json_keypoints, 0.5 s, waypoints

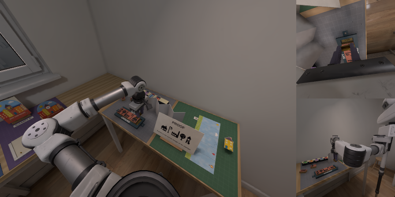R 666 -5 109, 3 0 -100, -75 66 -2, 27. Base. Camera 254 -9 587, 75 -9 -65, -11 -99 0
{"arm": {"points": [662.2, -4.6, 229.1, 683.7, -20.3, 109.8, 648.1, 10.7, 108.6]}, "base": [0.0, 0.0, 0.000]}

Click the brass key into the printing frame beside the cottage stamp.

{"arm": {"points": [671.4, 3.3, 180.9, 679.6, -3.0, 60.9, 664.4, 9.9, 60.8]}}
